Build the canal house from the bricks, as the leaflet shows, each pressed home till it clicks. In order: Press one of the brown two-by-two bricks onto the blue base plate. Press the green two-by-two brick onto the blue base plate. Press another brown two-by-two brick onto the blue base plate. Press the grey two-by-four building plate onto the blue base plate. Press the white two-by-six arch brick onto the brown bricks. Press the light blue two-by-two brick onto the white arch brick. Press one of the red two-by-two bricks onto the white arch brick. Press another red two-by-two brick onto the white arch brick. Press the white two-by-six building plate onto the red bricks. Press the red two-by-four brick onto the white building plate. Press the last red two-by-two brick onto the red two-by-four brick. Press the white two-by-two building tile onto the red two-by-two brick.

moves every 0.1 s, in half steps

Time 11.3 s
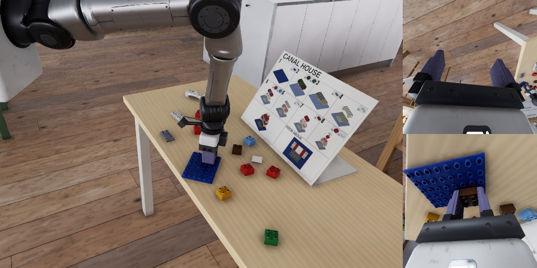C534 R518656448501600500527500596030e513534418 L328588563506600507600493500094e254558522

R500508500
R498510500
R498512500
R496512500
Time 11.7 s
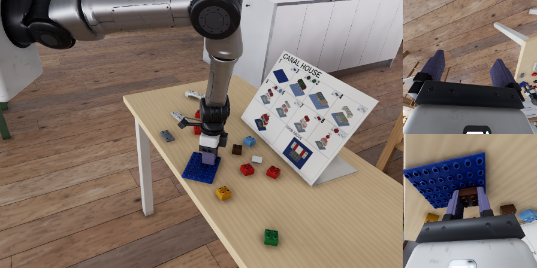C534 R518657448501600500527500596030e513535419 L328588563507600507600493500094e254558522

hold
R498502500
R498498500
R498496500
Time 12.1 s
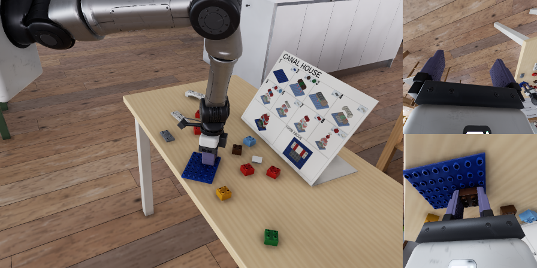C534 R518657448501600500527500596030e513535419 L327588563506600507600494500094e254558522

hold
hold
hold
R500500500500500500516
hold
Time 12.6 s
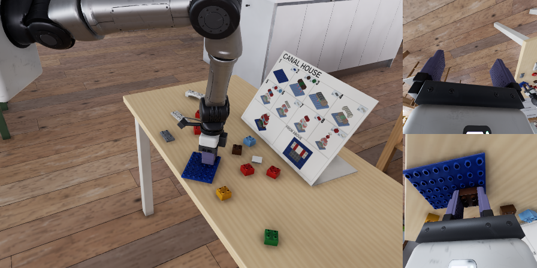C534 R518657448501600500527500596030e513534418 L328588563506600507600493500094e254558522

hold
hold
hold
hold
R500496500
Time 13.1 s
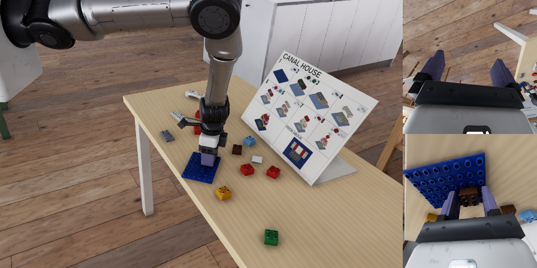C534 R518657448501600500527500596046e513534418 L328588563506600507600493500094e254558522

R502476496500504498500
R507454488500508498500
R516450467498518494500e482454465
R523458447496528492500e480460463
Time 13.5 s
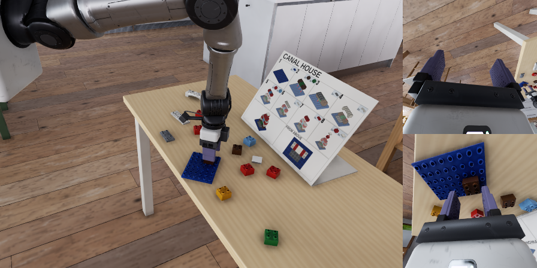C534 R519650446502600500531500595046e511528414 L328588563506600507600493500094e254558522

R527476438497534490500e484470471
R529488436497536490500e487480475
R529496438497536490500
R527500440499534490500
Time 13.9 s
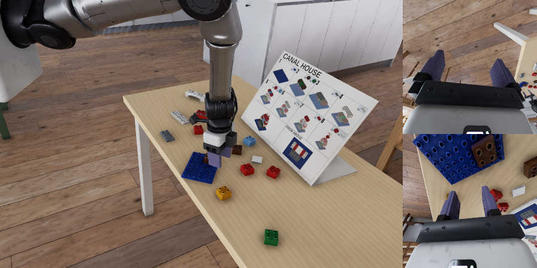C534 R525646431509599495556498583046e508523408 L328588563506600507600493500094e254559522

R527502442499534488500
R525502445499534488500
R523502447501534488500
R525500447501534488500
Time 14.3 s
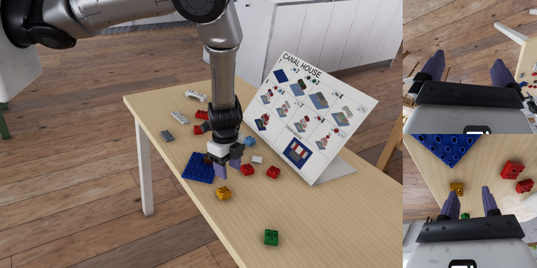C534 R530646419516598493575493566046e506523403 L328588563507600507600493500094e254558522

R525500447501534486500e483510453
R525500447501534486500e481512451
R525502445501534486500e481514453
R525502445503534488500
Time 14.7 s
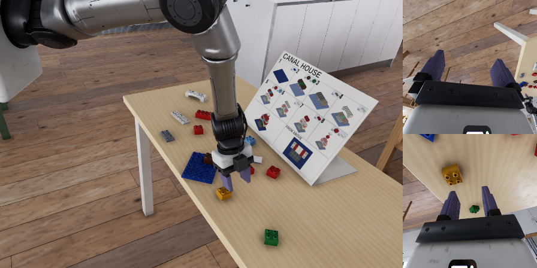C534 R536646408524596489588484545046e502525393 L328588563506600507600493500094e254558522

R525500445505534486500
R525500445505532486500
R525502443505532486500
R525502443505532486500
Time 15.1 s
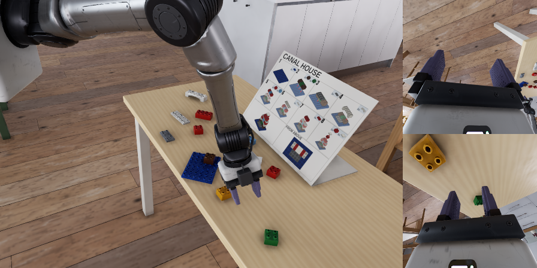C534 R540646397529595486593475525046e498529385 L328588563507600507600493500094e254558522

R527502440505532486500e471524451
R529500438507532486500e471528453
R527502438507530486500e474524461
R525502443505526486500
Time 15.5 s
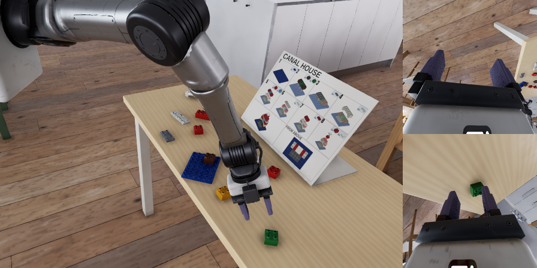C534 R546647382536592482593463498046e492534376 L328588563506600507600493500094e254559522

R524506453503520490500
R518508461504514494500
R511504479
R502500494500502498500
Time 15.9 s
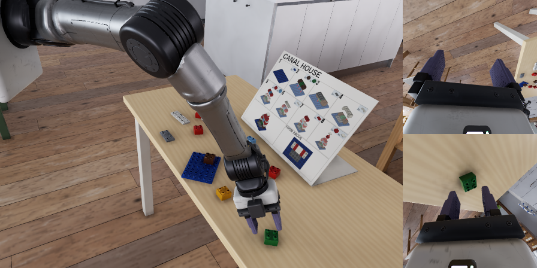C534 R550648375539590481590458487046e491537373 L328588563507600507600493500094e254559522

hold
hold
hold
R504506498504500508500
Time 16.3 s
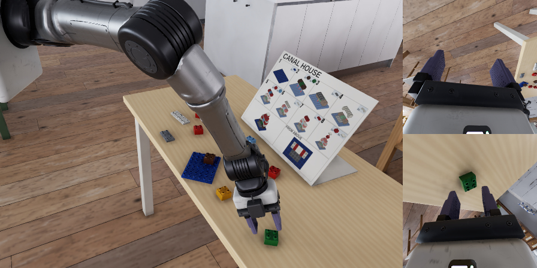C534 R550648375539590480590458487046e490537373 L328588563506600507600493500094e254559522

R504510498507500516500e545482558
R508508500507500516500e554482575
R508506496505500514500e537492554
R506506496505500512500e515502523
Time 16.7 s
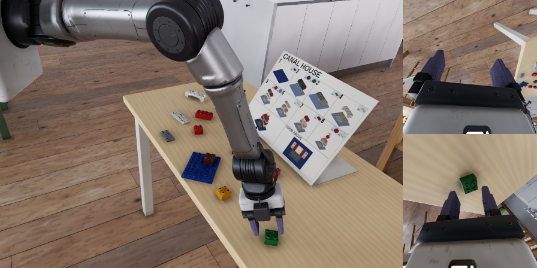C534 R551650374530594485594468486046e499534385 L328588563506600507600493500094e254558522

R504506500507500512500e500512496
R504506502509500514500e487518477
R502506502509500514500e478528461
R504510500509500518500
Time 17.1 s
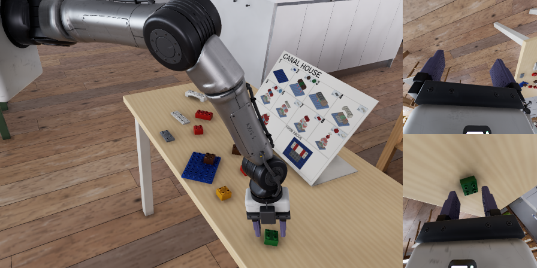C534 R552651374521597490596478484046e497538381 L328588563507600507600493500094e254558522

R504514496511500525500
R504516498513502527500
R504518498511500523500
R504522500507500516500e494556494
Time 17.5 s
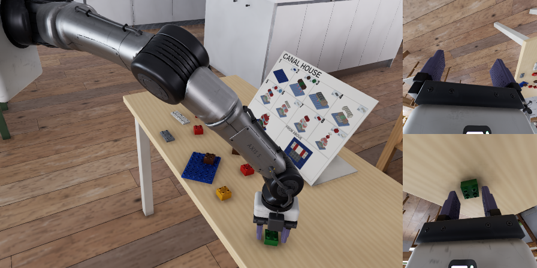C534 R553655373503600499598497483046e493551375 L328588563507600507600493500094e254558522

R504524500e494548494
R500520500500500502500
R500510500
hold
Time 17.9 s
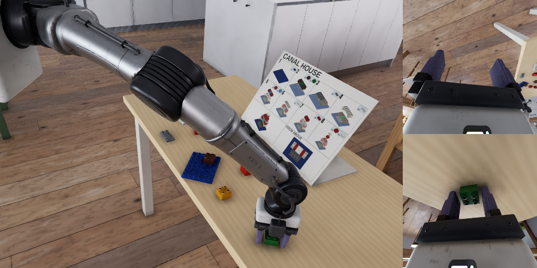C534 R553658373500600500599500483046e492558374 L327588563506600507600494500094e254559522

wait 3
R500500500500500500460
R500500500500500500460
R500500500500500500460
hold
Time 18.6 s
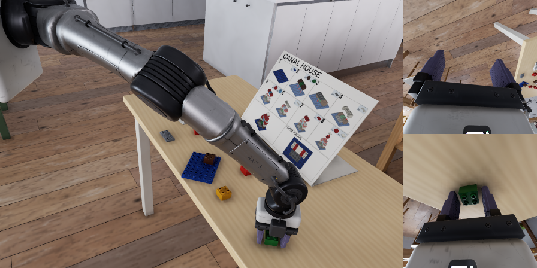C534 R554658373500600500599500483043e493558374 L328588563506600507600493500094e254558522

hold
R500500500500500500462
hold
hold
R498494502
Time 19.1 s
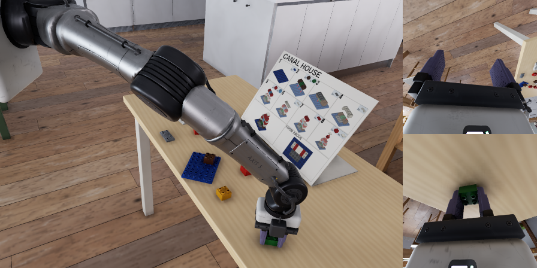C534 R554658373500600500599500483030e493558374 L328588563506600507600493500094e254558522

R493478514
R482464529500502500500
R465464556
R452474579500502500500
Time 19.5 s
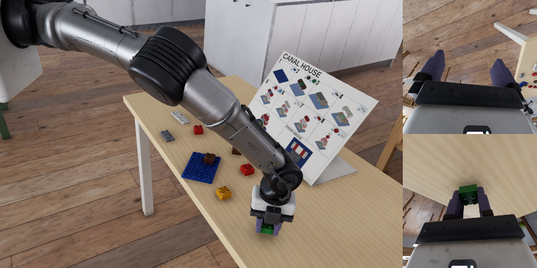C534 R550652380500600499598500482030e492548374 L328588563506600507600493500094e254558522

R445486591502504500500
R443490593502504502500
R445492591500504502500e531444554
R445492593500504500500
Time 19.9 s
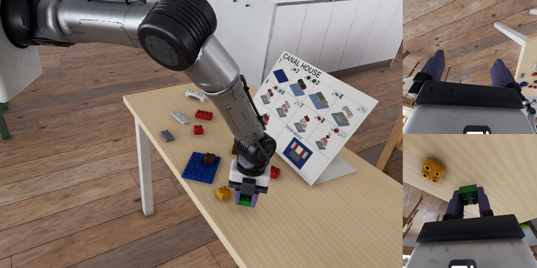C534 R538650399500600499598500479030e497535382 L327588563506600507600494500094e254558522

R445492593500504500500
R443492591500504502500
R443492591500506502500
R443494589e523480565
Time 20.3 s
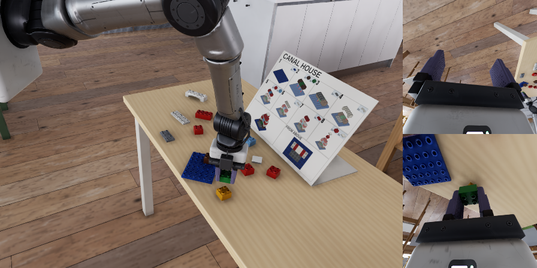C534 R527648419500600499597500476030e504526398 L328588563506600507600494500094e254558522

R446500583502504500500e519494547
R454506573502504500500e513506527
R465516558
R474524541
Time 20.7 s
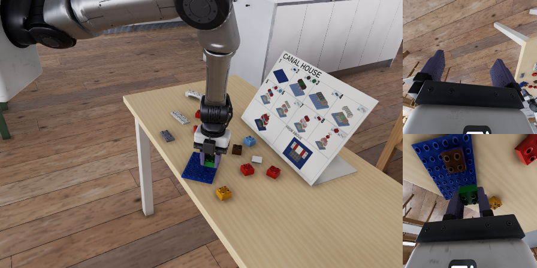C534 R517649434500600500597500474030e508527405 L328588563506600507600494500094e254558522

R487526523500502500500
R494524508
R500514500
hold
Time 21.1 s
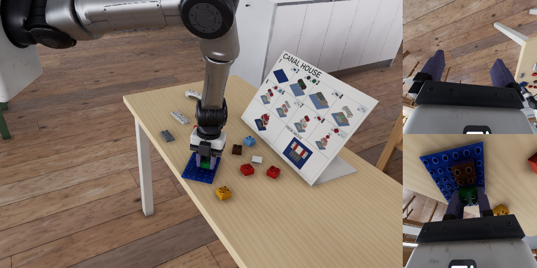C534 R515654437500600500596500473030e510531408 L328588563506600507600494500094e254558522

hold
hold
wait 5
R500502506
R501506512
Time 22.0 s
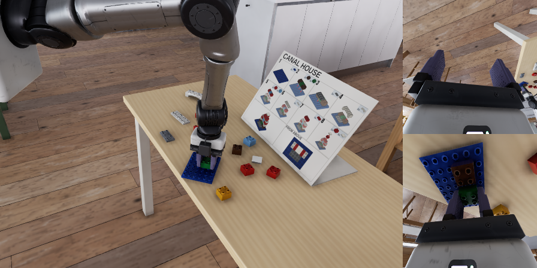C534 R515654438500600500596500473030e510531408 L328588563506600507600493500094e254558522

R501508510
R500506504
R500506500
R500506500
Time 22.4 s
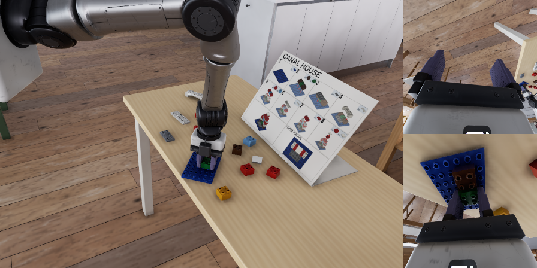C534 R515655439500600500596500473030e511533410 L328588563506600507600493500094e254558522

R500508500
R500508500
R500508500
R500510500
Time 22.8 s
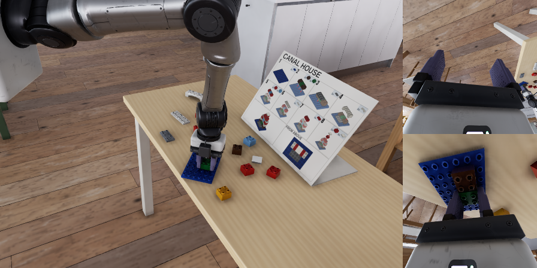C534 R515656439500600500596500473030e511534410 L328588563507600507600493500094e254558522

R500514500
R500514500
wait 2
R500506500
R500502500
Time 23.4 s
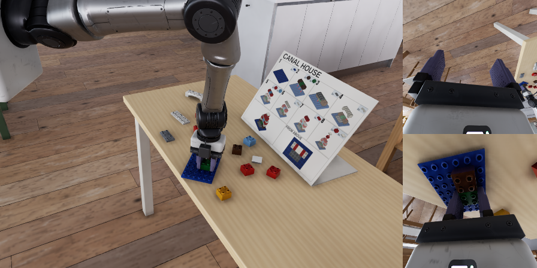C534 R515657439500600500596500473030e511534410 L328588563507600507600493500094e254558522

hold
hold
R500502500500500500516
hold
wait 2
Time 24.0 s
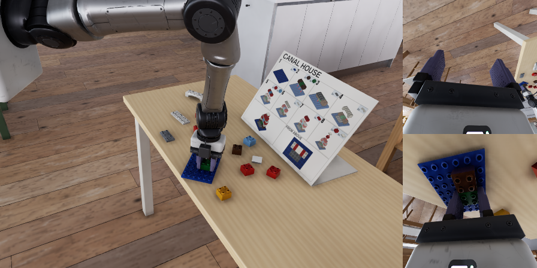C534 R515657439500600500596500473034e511534410 L328588563506600507600493500094e254558522

hold
hold
hold
hold
R504486502
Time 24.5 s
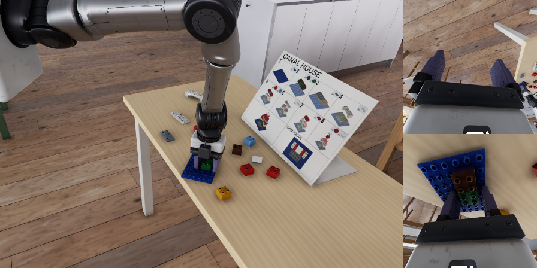C534 R515657439500600500596500473046e511534411 L328588563506600507600493500094e254558522

R508462508500500498500
R525450523501498490500
R544452544505494478500
R559462561506492468500e495504480
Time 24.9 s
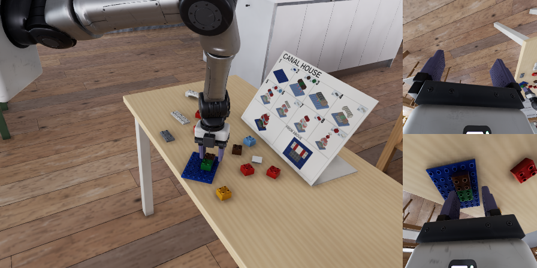C534 R520648444508600501597493475046e509529407 L328588563506600507600493500094e254558522

R564474567506494466500e501520490
R563486563506494466500
R561496559506494470500
R547508548505494476500
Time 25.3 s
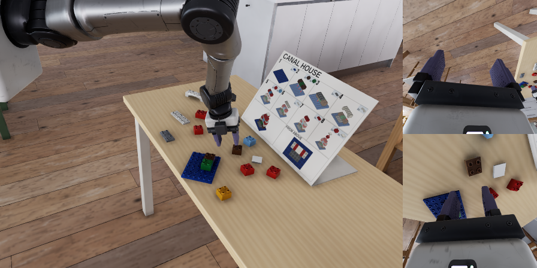C534 R534645457531595506593471479046e510534407 L328588563506600507600493500094e254558522

R530524530503496482500
R513526515501498490500
R504514506
hold
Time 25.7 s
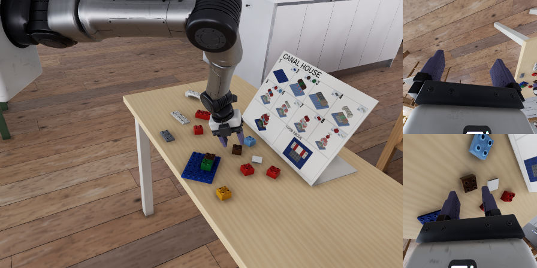C534 R538649461539592508591463480046e512539411 L327588563506600507600494500094e254558522

hold
hold
hold
hold
R504508500499500510500
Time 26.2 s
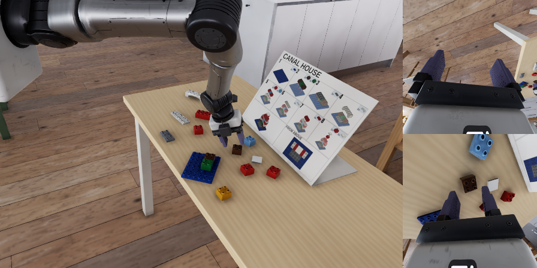C534 R538649461539592508591463480046e512539411 L328588563506600507600493500094e254558522

R508514500495500522500
R510516501494500528500
R508514502494502530500
R506516502494502532500
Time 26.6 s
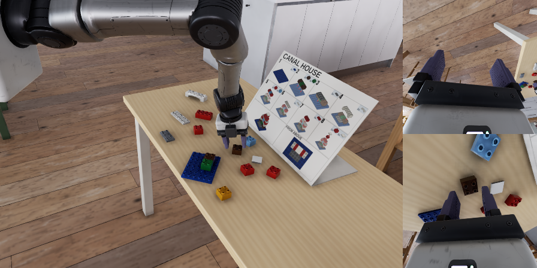C534 R540652461521598504596480481046e513539416 L328588563506600507600493500094e254558522

R506516504494500532500
R506516504493500526500
R504518502495500520500
R502522500499500512500
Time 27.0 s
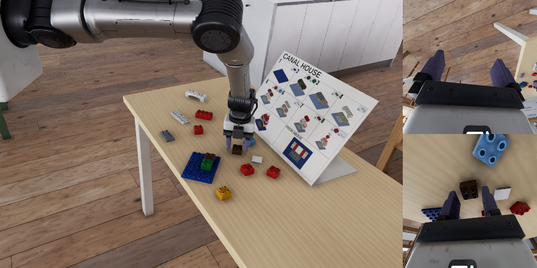C534 R541655462502600500598498481046e515543421 L328588563506600507600493500094e254558522

R500522500
R500514500
hold
hold
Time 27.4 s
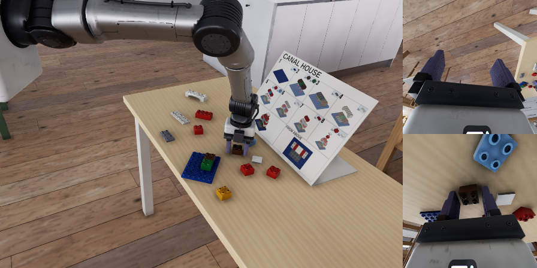C534 R541658462500600500598500481046e515545422 L328588563506600507600493500094e254558522

hold
R500500500500500500460
R500500500500500500460
R500500500500500500460
R500500500500500500460
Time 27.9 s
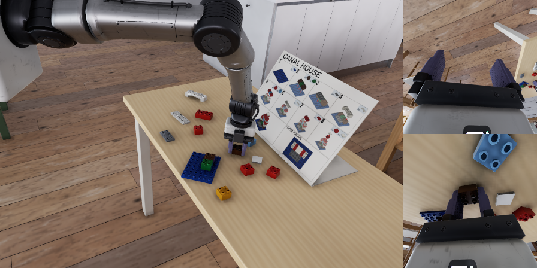C534 R541658462500600500598500481031e515545422 L328588563506600507600493500094e254558522

hold
hold
R496488496
R489468489
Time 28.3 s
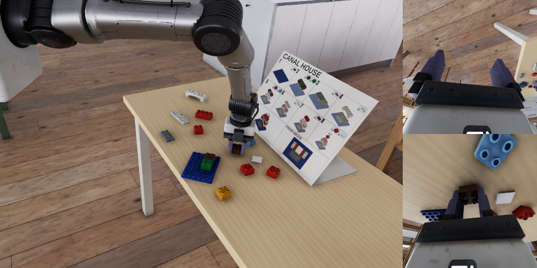C534 R541657461500600500598500481030e515545422 L328588563506600507600493500094e254558522

R476458471500502500500
R457462448500504500500e483454445
R442472433500504500500
R434478425500504502500
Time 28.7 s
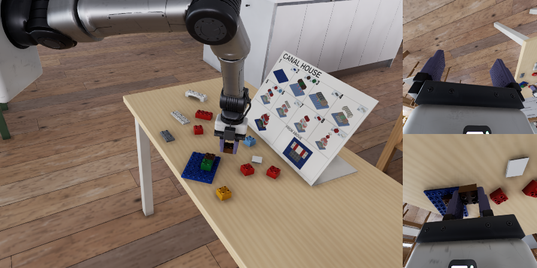C534 R531649450501600500598500479030e512535412 L328588563506600507600493500094e254559522

R434480425500506502500
R436480427500506500500
R440488431500506500500
R447498437e485478475
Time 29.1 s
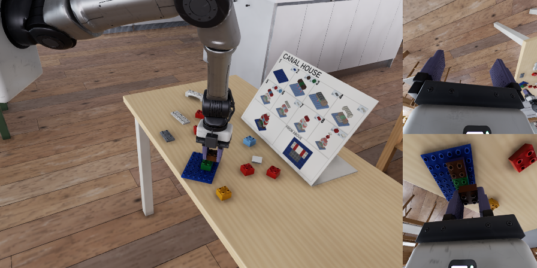C534 R518646435500600501597500474030e507525405 L328588563507600507600493500094e254559522

R457514452500502502500e493498480
R474530471500502502500
R487538489
R496532496
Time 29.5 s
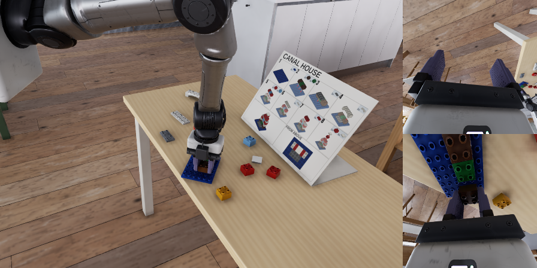C534 R513652430499600501596501473030e507527403 L328588563506600507600493500094e254558522

R500520500
hold
R500502500
R500500500
hold
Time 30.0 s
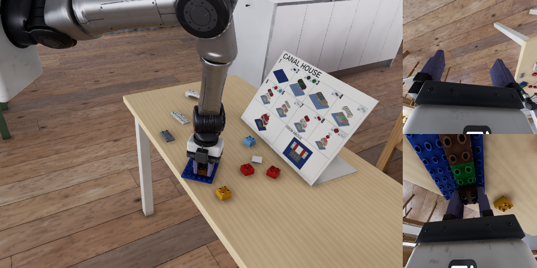C534 R513654430500600501596501473030e508530404 L328588563506600507600493500094e254558522

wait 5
R500502506
R503506510
R502506508
R502506504
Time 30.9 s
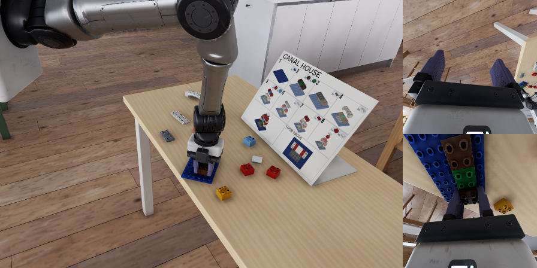C534 R513655431499600501596501474030e509531405 L328588563506600507600493500094e254558522

R500506500
R500506500
R500506500
R500508500
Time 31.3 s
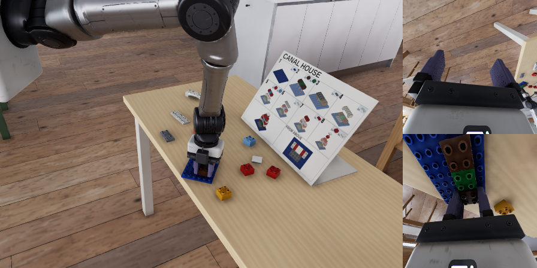C534 R513656431500600501596501473030e509532406 L328588563506600507600493500094e254558522

R500508500
R500510500
R498514500
R498512500
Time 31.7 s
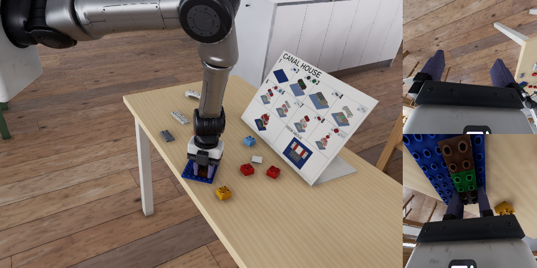C534 R513657431500600501596501473030e510533406 L328588563506600507600493500094e254558522

R498512500
hold
R500506500
R500502500
hold
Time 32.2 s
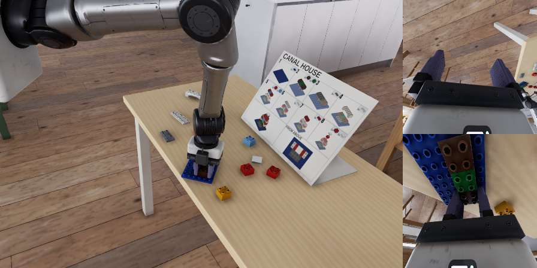C534 R513657431500600501596500473030e510533406 L328588563506600507600494500094e254559522

R500502500500500500500
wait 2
R500502500500500500540
R500502500500500500540
R500502500500500500540
R500502500500500500540
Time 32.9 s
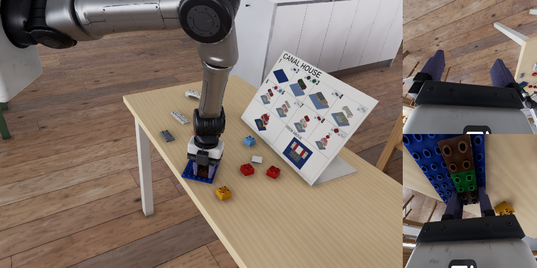C534 R513657431500600500596500473038e510533406 L328588563506600507600493500094e254558522

R500500500500500500533
hold
hold
hold
